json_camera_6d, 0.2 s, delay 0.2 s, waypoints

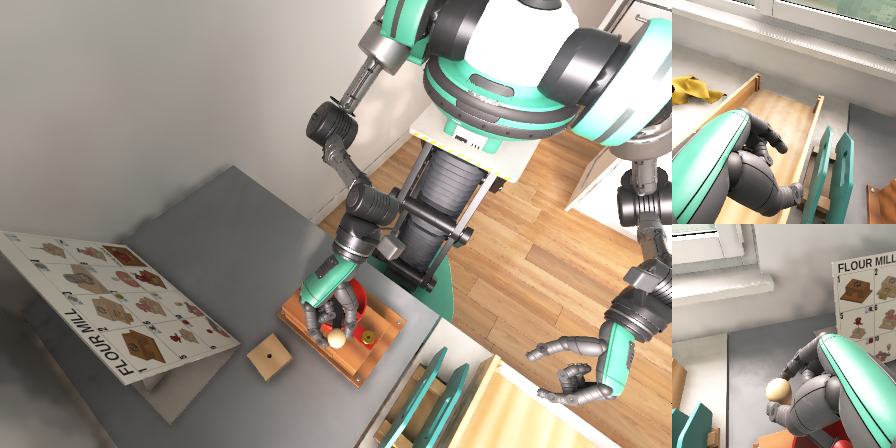R -1 183 534, 20 92 35, -94 27 -20, 13, tips 15 26 124, 15 64 125, 7 45 63, -11 42 56, -22 41 51. L 329 241 527, -74 36 56, 2 -82 57, 24, tips 15 -20 124, 15 -74 125, 6 -43 74, -10 -40 66, -22 -39 60. Base. Camera 775, 5 -57 -82
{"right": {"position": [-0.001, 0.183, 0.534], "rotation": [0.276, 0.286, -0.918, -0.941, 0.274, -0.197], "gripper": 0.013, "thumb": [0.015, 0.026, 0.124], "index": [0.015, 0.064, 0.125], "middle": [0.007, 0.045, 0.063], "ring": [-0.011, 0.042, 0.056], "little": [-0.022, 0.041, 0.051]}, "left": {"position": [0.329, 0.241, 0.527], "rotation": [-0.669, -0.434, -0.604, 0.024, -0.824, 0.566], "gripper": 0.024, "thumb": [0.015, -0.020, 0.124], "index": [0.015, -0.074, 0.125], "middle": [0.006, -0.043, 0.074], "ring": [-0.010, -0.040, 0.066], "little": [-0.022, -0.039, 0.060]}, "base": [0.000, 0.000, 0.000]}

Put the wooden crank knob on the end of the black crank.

{"right": {"position": [-0.051, 0.164, 0.544], "rotation": [0.274, 0.285, -0.918, -0.941, 0.277, -0.195], "gripper": 0.000, "thumb": [0.017, 0.047, 0.117], "index": [0.019, 0.045, 0.119], "middle": [0.007, 0.045, 0.062], "ring": [-0.010, 0.042, 0.056], "little": [-0.021, 0.041, 0.052]}, "left": {"position": [0.328, 0.240, 0.527], "rotation": [-0.670, -0.438, -0.599, 0.033, -0.824, 0.566], "gripper": 0.024, "thumb": [0.015, -0.020, 0.124], "index": [0.015, -0.073, 0.125], "middle": [0.006, -0.044, 0.073], "ring": [-0.010, -0.040, 0.066], "little": [-0.021, -0.039, 0.060]}, "base": [0.000, 0.000, 0.000]}
